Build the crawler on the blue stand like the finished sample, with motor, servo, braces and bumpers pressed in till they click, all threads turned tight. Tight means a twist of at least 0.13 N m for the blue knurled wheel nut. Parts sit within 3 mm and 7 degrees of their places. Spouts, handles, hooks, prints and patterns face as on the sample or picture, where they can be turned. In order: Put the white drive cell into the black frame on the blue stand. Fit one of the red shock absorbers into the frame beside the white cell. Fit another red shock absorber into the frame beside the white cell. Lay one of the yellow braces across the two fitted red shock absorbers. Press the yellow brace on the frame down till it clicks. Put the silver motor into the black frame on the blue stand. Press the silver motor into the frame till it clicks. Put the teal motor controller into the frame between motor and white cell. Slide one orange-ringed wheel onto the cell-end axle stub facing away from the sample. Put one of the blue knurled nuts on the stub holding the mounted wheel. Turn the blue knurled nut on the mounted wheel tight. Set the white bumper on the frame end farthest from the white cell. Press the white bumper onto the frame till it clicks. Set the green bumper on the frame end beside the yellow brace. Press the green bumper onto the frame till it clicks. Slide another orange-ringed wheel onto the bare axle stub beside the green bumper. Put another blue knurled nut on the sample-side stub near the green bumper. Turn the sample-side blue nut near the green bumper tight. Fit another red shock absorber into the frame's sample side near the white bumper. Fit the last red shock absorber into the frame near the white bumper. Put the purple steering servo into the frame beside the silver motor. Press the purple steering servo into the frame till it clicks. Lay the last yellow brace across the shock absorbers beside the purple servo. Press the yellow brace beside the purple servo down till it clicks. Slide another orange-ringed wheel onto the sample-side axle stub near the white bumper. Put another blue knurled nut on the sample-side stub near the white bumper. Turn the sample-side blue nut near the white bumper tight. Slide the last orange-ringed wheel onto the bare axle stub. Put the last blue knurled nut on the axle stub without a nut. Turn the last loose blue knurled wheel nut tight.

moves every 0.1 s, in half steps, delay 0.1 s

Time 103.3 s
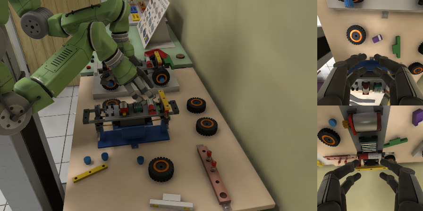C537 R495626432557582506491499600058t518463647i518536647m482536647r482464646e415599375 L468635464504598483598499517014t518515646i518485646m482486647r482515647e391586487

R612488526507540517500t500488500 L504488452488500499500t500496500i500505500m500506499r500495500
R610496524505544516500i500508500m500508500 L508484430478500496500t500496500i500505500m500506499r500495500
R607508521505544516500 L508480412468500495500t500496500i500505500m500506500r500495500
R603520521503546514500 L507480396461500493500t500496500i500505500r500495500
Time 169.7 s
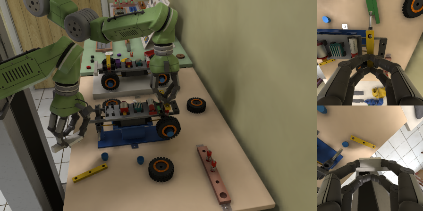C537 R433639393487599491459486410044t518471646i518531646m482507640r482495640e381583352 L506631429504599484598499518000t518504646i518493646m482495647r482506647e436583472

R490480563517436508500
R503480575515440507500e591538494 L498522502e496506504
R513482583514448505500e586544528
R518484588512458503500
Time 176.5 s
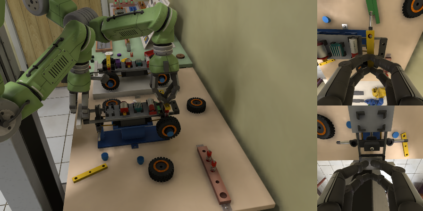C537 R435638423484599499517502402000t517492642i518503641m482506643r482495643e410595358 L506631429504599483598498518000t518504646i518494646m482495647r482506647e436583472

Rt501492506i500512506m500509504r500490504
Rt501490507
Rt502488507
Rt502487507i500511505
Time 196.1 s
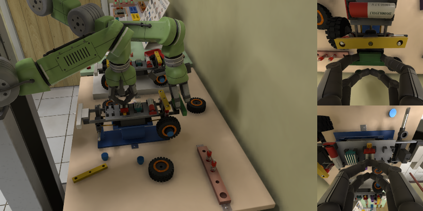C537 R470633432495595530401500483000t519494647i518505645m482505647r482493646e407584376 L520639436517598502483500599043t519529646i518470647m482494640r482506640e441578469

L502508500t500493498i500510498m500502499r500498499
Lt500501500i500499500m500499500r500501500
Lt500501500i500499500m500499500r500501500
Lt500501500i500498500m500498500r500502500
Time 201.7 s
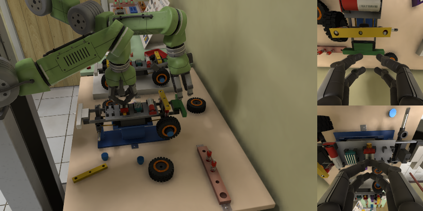C537 R470633432495595530401500483000t519494647i518505645m482505647r482493646e407584376 L526634449522597505480500598037t519527647i518473647m482475647r482525647e440578473

L547554607506488474500t500518500i500482500m500481500r500519500
L545568600508488473500t500518500i500481500m500481500r500519500
L537576578506490476500t500515500i500484500m500484500r500516500
L530574551503494484500
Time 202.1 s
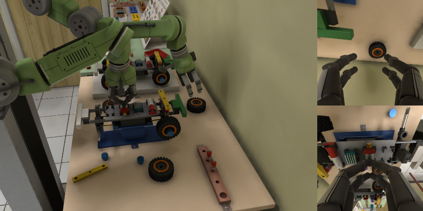C537 R470633432495595530401500483000t519494647i518505645m482505647r482493646e407584376 L534645468536593510473500596075t519546647i518455647m482455647r482545647e436586478

L520562528503496490500
L511542511
L506524503
hold
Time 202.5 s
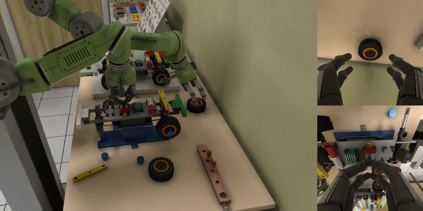C537 R470633432495595530401500483000t519494647i518505645m482505647r482493646e407584376 L538655473541590512471500596088t519552647i518448647m482448647r482552647e437589479

L502506500
hold
hold
hold
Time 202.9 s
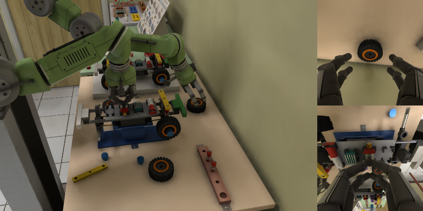C537 R470633432495595530401500483000t519494647i518505645m482505647r482493646e407584376 L538656473542590513471500596088t519552647i518448647m482448647r482552647e437589479

L504508500
L506516501
L508528503
L510538503
L510542503
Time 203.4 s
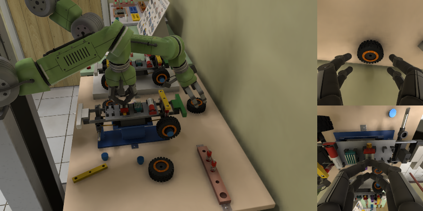C537 R470633432495595530401500483000t519494647i518505645m482505647r482493646e407584376 L538660473541590512471500596088t519552647i518448647m482448647r482552647e439590479

L510540503
L510532501
L506522501t500494500i500502500m500502500r500499500
L504510500t500492500i500507500m500508500r500493500
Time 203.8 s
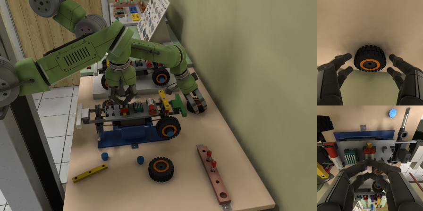C537 R470633432495595530401500483000t519494647i518505645m482505647r482493646e407584376 L540667474542590513471500596088t519552647i518448647m482448647r482552647e442591478

L502506500i500511500m500511500r500489500
Lt500494500i500510500m500510500r500489500
Lt500495500i500504500m500505500r500496500
L502502500t500505500m500501500
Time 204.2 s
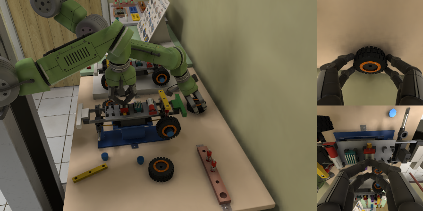C537 R470633432495595530401500483000t519494647i518505645m482505647r482493646e407584376 L540668474542590513471500596071t519544647i518457647m482457647r482544647e442591478

Lt500494500i500517498m500517498r500483498
Lt500482497i500534492m500534492r500467492
Lt500471494i500543486m500543486r500456486
Li500541487m500540487r500455486
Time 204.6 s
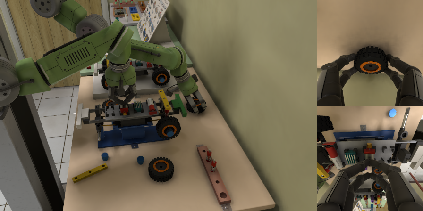C537 R470633432495595530401500483000t519494647i518505645m482505647r482493646e407584376 L540668474542590512471500596067t519543647i518460646m482461646r482543647e442591478

Lt500474495i500540488m500539488r500457487
L502500500t499478496i500535490m500535490r500462490
L502490500t499480497i500533492m500532492r500465492
L502476500t499482498i500531493m500530493r500467493
L496456502494496499500i500530493
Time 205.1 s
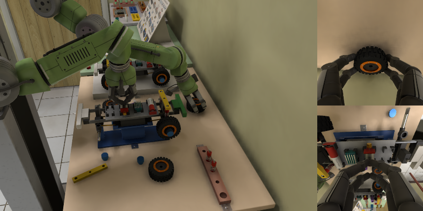C537 R470633432495595530401500483000t519494647i518505645m482505647r482493646e407584376 L540667474542590512471500596067t519543646i518460646m482461646r482543646e441590479

L490440501484490501500
L480438502468480503500t500480497i500532492m500532492r500464491
L472446504453470506500t500479497i500534492m500533492r500463491
L466458503443466511500
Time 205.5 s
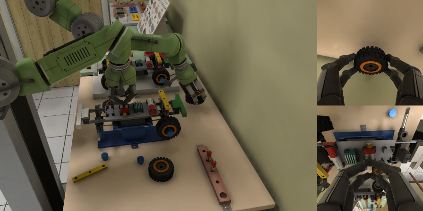C537 R470633432495595530401500483000t519494647i518505645m482505647r482493646e407584376 L536655474540592502461516591067t519543647i518460646m482461646r482543646e435588482

L464468503440464515500
L459478504440462519500
L453486504438462523500
L452494502437464527500t499480497i500533492m500532492r500465492
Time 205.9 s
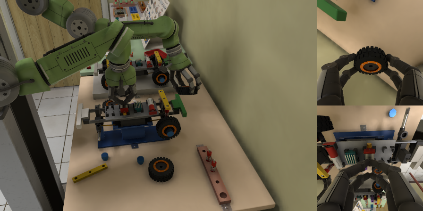C537 R470633432495595530401500483000t519494647i518505645m482505647r482493646e407584376 L527648473534590472436544563067t519543647i518460646m482461646r482543646e429586486

L450500502439464529500
L449504504441466533500
L449506504441468537500
L450506502440470541500r500464491
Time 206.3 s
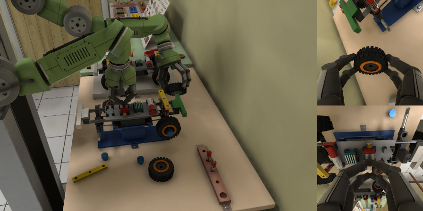C537 R470633432495595530401500483000t519494647i518505645m482505647r482493646e407584376 L516647473527578443414546523067t519543647i518460646m482461646r482543646e427585489

L450508502442472543500
L450508502446476543500
L452510500452482542500
L462518497463488535500
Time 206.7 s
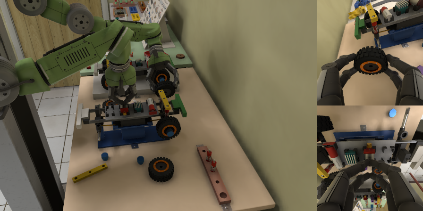C537 R470633432495595530401500483000t519494647i518505645m482505647r482493646e407584376 L504648473520556420403520490067t519543647i518460646m482461646r482543646e428584493

L475524492474492526500
L489520483484494517500
L502512476491498509500
L506506476496500504500
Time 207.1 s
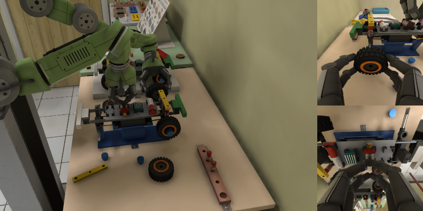C537 R470633432495595530401500483000t519494647i518505645m482505647r482493646e407584376 L499651470516544412402501482067t519543647i518460646m482461646r482543646e431585495

L505504484
L505502492
hold
hold
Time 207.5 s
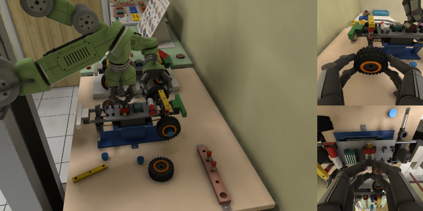C537 R470633432495595530401500483000t519494647i518505645m482505647r482493646e407584376 L500652467516543411402500483067t519543647i518460646m482461646r482543646e431585494

hold
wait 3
L502502496
L503500494
L505500490498498500500
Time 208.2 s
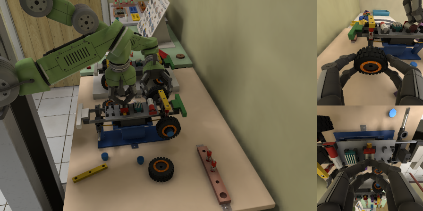C537 R470633432495595530401500483000t519494647i518505645m482505647r482493646e407584376 L500652466516543411402500483067t519543647i518460646m482461646r482543646e431585494

L507500489
L505500488
L505500492
L505502494
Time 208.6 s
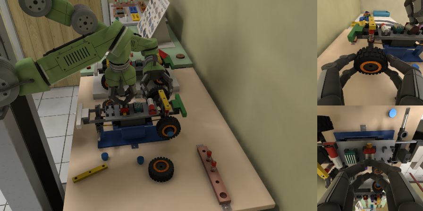C537 R470633432495595530401500483000t519494647i518505645m482505647r482493646e407584376 L501651464517542411402500482067t519543647i518460646m482461646r482543646e430586493

L505502494
hold
hold
hold
L505500494
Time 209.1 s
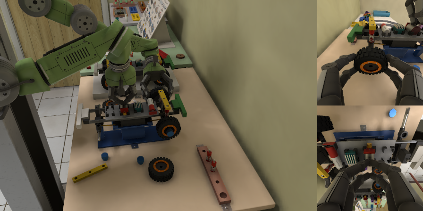C537 R470633432495595530401500483000t519494647i518505645m482505647r482493646e407584376 L501651463517542411402500482067t519543647i518460646m482461646r482543646e430586493

L505500490
L506500482
L506502474
L507502470
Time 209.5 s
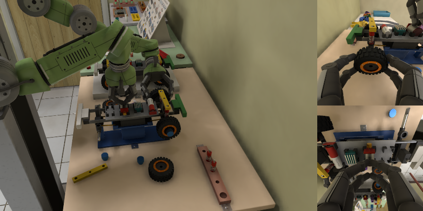C537 R470633432495595530401500483000t519494647i518505645m482505647r482493646e407584376 L501651460517542411402500482067t519543647i518460646m482461646r482543646e430586492

L509502471
L508500481
L505500488t500485498i500525495m500525495r500473495
Lt500495499i500509499m500509499r500490499
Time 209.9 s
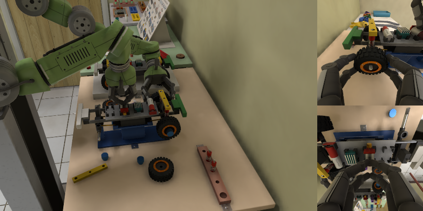C537 R470633432495595530401500483000t519494647i518505645m482505647r482493646e407584376 L502651455517542411402500482067t519543647i518460646m482461646r482543646e429586491

L502502496t500501500i500499500m500499500r500501500
Lt500501500r500501500
Lt500501500i500498500m500498500r500501500
Lt500502500i500498500m500498500r500501500
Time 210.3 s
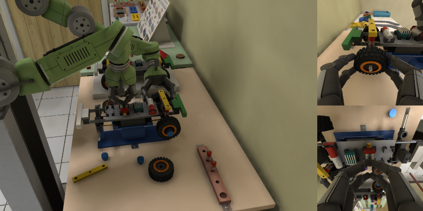C537 R470633432495595530401500483000t519494647i518505645m482505647r482493646e407584376 L502651455517542411402500482071t519546646i518458646m482458646r482545646e429586490

Lt500505500i500493500m500493500r500505500
Lt500506500i500491500m500490500r500507500
Lt500503500i500493500m500493500r500505500
L504500500i500497500r500502500
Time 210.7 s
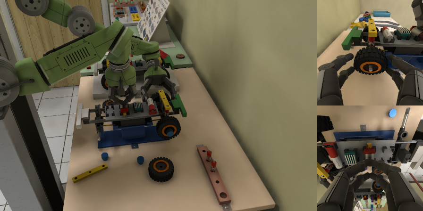C537 R470633432495595530401500483000t519494647i518505645m482505647r482493646e407584376 L502651455517542411402500482084t519551646i518450647m482450646r482551647e429586490

hold
Lr500499500
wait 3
R500508498t500507497i500490498r500509496 L501498510
R500496498t500502498i500497499m500497498r500504498e500510502 L500490522
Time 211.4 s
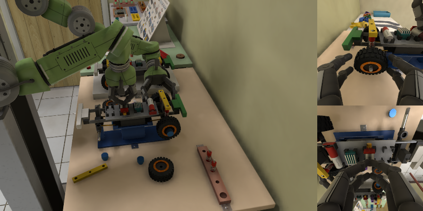C537 R470632431495595530401500483000t519493647i518504645m482505647r482493646e407584376 L502651456517542411402500482084t519550646i518450646m482450646r482550646e429586491

R502490500t500495499i500506500m500506499r500496499e502512504 L506478545
R500482500t500491499i500511500m500511500r500491500e504508502 L514466564
R495474506t500492500e508504503 L531452583
R493472513500504502500t500498500i500504501m500504501r500497501 L544446596
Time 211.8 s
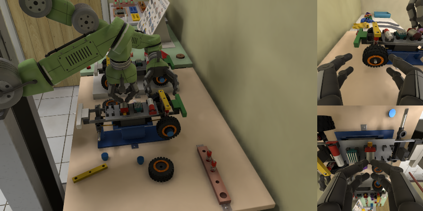C537 R470629432494595530401500483011t519486646i518512646m482513646r482487646e408586377 L506644468517542411402500481084t519550646i518450646m482450646r482550646e433583495

R490484527493520507500t500496501i500506501m500505501r500495501 L557442603
R487500539487538515500t500492500i500509500m500508500r500491500 L567442602
R489510539480554520500i500509500 L572444599
R491512533478566522500r500494500 L572446593
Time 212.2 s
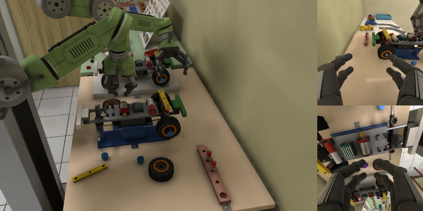C537 R468628439492597523401490509025t519479647i518520646m482520647r482480647e414583377 L520632490516542411402500482084t519550646i518450646m482450646r482550646e449575509

R492514527474572520500m500503500 L563450580
R490514523472576518500 L552456567
R490514519473576516500 L534468545
R492514519471576511500 L520478526
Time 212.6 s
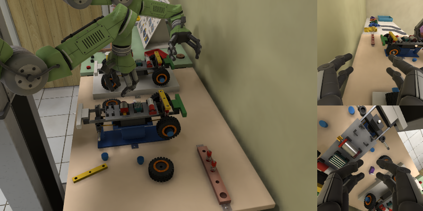C537 R467631444487599509422485561030t519477646i518523646m482522647r482477647e422578382 L531624505516542411402500482084t519550646i518450646m482450646r482550646e463566521

R492514517469576509500 L507490511
R492514517469578507500
R492516519468578503500e518486524 Le491542491
R494516520468576499500
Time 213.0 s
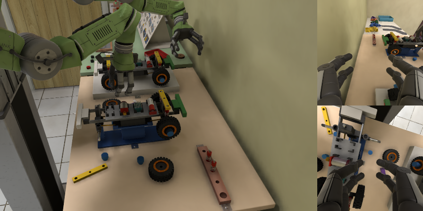C537 R465634448483598493468501595030t519477646i518523646m482523647r482477647e429574391 L533622507516542411402500482084t519550646i518450646m482450646r482550646e463567521

R494516520466574499500
R494516518464574495500
R495518516465574491500
R495518516465574489500
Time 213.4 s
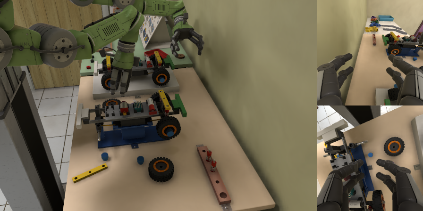C537 R464639452478595476528530591030t519477646i518523646m482523647r482477647e435571401 L533623507517542411402500482084t519550646i518450646m482450646r482550646e462570521

R493520515463572487500
R493520513461572483500
R495520512462570479500
R495522510462568477500
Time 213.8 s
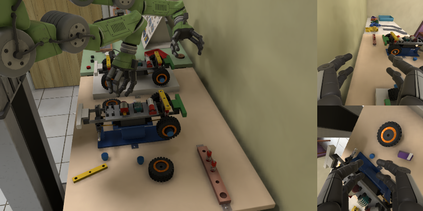C537 R464642455474589463568544559030t519477646i518523646m482523647r482477647e441566413 L533623507517542411402500482084t519550646i518450646m482450646r482550646e462570521

R495524506462566477500
R498524504460564472500
R498526500460562470500
R498526496461560468500
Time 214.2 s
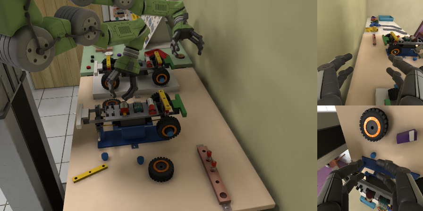C537 R463647456471582450592538508030t519477646i518523646m482523647r482477647e446568424 L533623507517542411402500482084t519550646i518450646m482450646r482550646e462570521

R495528493459560466500
R495530492459556464500
R491532485465546469500
R489530483474534474500
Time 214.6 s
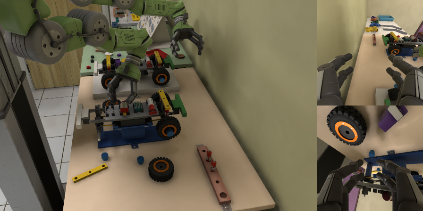C537 R462654454467573440592511463030t519477646i518523646m482523647r482477647e450572431 L533623507517542411402500482084t519550646i518450646m482450646r482550646e462570521

R489524483485520483500
R491516485493510491500
R493510487
hold
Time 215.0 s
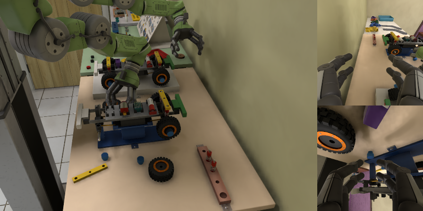C537 R461658451467570437588500453030t519477646i518523646m482523647r482477647e450575432 L533623506517542411402500482084t519550646i518450646m482450646r482550646e462570521

L498498498
hold
hold
hold
hold
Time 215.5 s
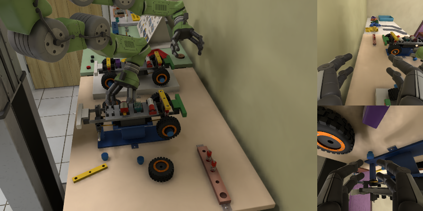C537 R461658451467570437589500454030t519477646i518523646m482523647r482477647e450575431 L533623507517542411402500482084t519550646i518450646m482450646r482550646e462570521

L496496496
R498498496 L495494493
R499498494 L493494493
hold
hold
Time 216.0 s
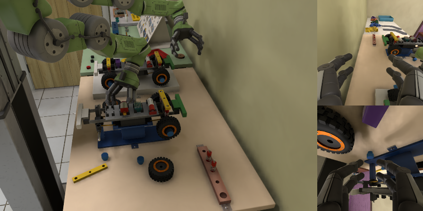C537 R461658451467570437589500454030t519477646i518523646m482523647r482477647e450575431 L532622506517542411402500482084t519550646i518450646m482450646r482550646e461570520

hold
R496504496 Le509484507
R495510490
R490518479500500498500
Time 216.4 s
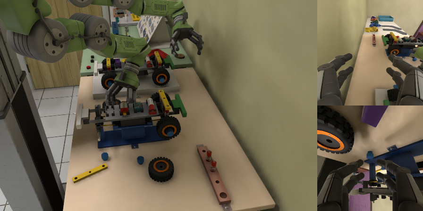C537 R460658450467570437589500454030t519477646i518523646m482523647r482477647e449575431 L532622506516542411402500482084t519550646i518450646m482450646r482550646e462568521

R486524473500502498500
R483528470
R485528471
R488520477
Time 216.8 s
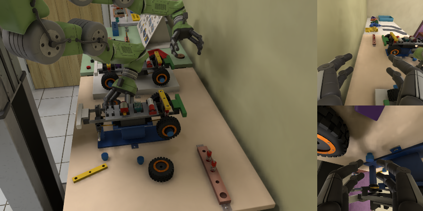C537 R458664445467571437588500453030t519477646i518523646m482523647r482477647e447579426 L532622506517542411402500482084t519550646i518450646m482450646r482550646e462568520

R493512485t500502500i500498500m500497500r500503500
R497506492t500508500i500492500m500492500r500509500
R496504496t500504500i500497500m500498500r500502500
Rt500505499i500492498m500492498r500508498
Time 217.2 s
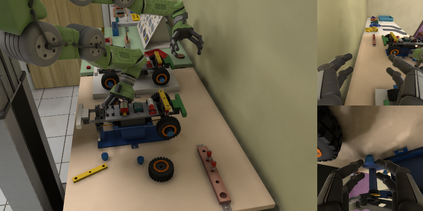C537 R457666443467571437588500453022t519481646i518519647m482519647r482482647e446581424 L532622506517542411402500482084t519550646i518450646m482450646r482550646e462568521

Rt500510496i500483494m500484494r500516493
Rt500517493i500475489m500475489r500525489
hold
Rt500518493m500487494
